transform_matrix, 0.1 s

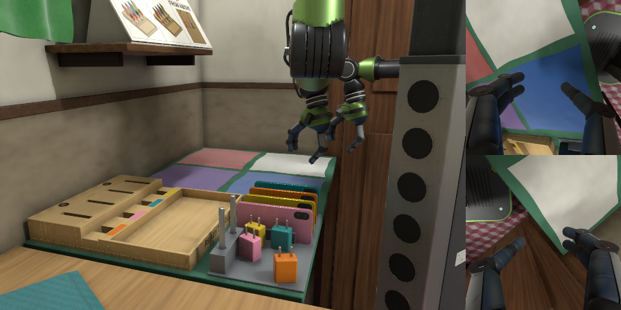R 283 -121 91, 34 6 -94, 93 15 34, 59, tips 0 -38 145, 12 38 147, -12 38 147. L 252 77 91, 34 5 -94, -93 -15 -34, 57, tips 0 37 145, 12 -38 147, -12 -38 147. Base. Camera -518 803 350, 82 -51 -25, -53 -85 -1
right matrix: -0.159 0.927 0.340 0.283 0.987 0.149 0.056 -0.121 0.001 0.344 -0.939 0.091; gripper: 0.059; thumb: 0.000 -0.038 0.145; index: 0.012 0.038 0.147; middle: -0.012 0.038 0.147
left matrix: 0.161 -0.927 0.338 0.252 -0.987 -0.152 0.054 0.077 0.001 -0.342 -0.940 0.091; gripper: 0.057; thumb: 0.000 0.037 0.145; index: 0.012 -0.038 0.147; middle: -0.012 -0.038 0.147
base: 0.000 0.000 0.000

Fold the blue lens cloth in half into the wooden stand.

right matrix: -0.160 0.927 0.340 0.283 0.987 0.150 0.055 -0.121 0.000 0.344 -0.939 0.091; gripper: 0.060; thumb: 0.000 -0.039 0.145
left matrix: 0.161 -0.928 0.336 0.251 -0.987 -0.152 0.053 0.077 0.002 -0.340 -0.940 0.091; gripper: 0.059; thumb: 0.000 0.039 0.145; index: 0.012 -0.038 0.146; middle: -0.012 -0.038 0.146
